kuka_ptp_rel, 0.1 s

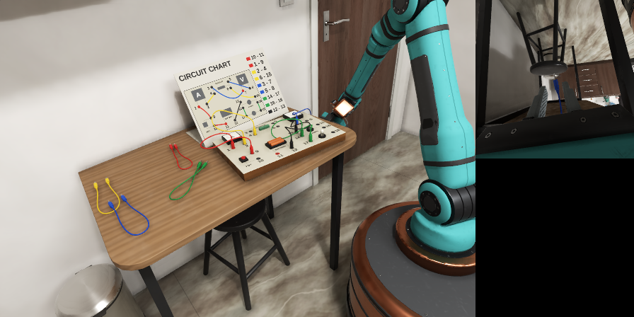R joints -1 22 124 56 73 -154, 604 186 620, -30 79 -54, -91 -41 -10, 30. Base. Camera -513 671 1298, 85 -8 -52, -18 -97 -15

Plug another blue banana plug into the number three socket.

PTP_REL {A1 -0.06, A2 0.15, A3 -0.08, A4 0.06, A5 -0.06, A6 -0.03}
